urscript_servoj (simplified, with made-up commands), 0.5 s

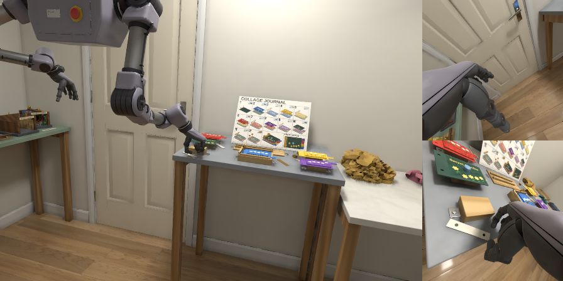R joints -25 1 100 -32 -54 63, 304 -349 16, 0 0 -100, 67 -74 0, 15, tips 15 26 108, 23 67 110, 5 44 74, -11 40 66, -27 38 59. L joints -49 55 142 4 -55 53, 291 342 216, 0 0 -100, -100 0 0, 96, tips 15 12 123, 26 -105 124, 5 -106 125, -16 -106 122, -40 -102 103. Torso joints 757. Base. Camera -895 -725 400, 94 24 -24, 26 -96 7
right: servoj([-0.4350, 0.0212, 1.7528, -0.5661, -0.9421, 1.1017])
right: rq_move(216)
right: set_thumb([0.015, 0.026, 0.108])
right: set_index([0.023, 0.067, 0.110])
right: set_middle([0.005, 0.044, 0.074])
right: set_ring([-0.011, 0.040, 0.066])
right: set_little([-0.027, 0.038, 0.059])
left: servoj([-0.8603, 0.9581, 2.4845, 0.0647, -0.9515, 0.9193])
left: rq_move(0)
left: set_thumb([0.015, 0.012, 0.123])
left: set_index([0.026, -0.105, 0.124])
left: set_middle([0.005, -0.106, 0.125])
left: set_ring([-0.016, -0.106, 0.122])
left: set_little([-0.040, -0.102, 0.103])
set_torso([0.757])
set_base([0.000, 0.000, 0.0000])

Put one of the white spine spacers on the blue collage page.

right: servoj([-0.4163, 0.0208, 1.6782, -0.5923, -0.8997, 1.1484])
right: set_index([0.023, 0.068, 0.109])
left: servoj([-0.8596, 0.9574, 2.4846, 0.0652, -0.9519, 0.9184])
set_base([0.000, 0.000, -0.0001])
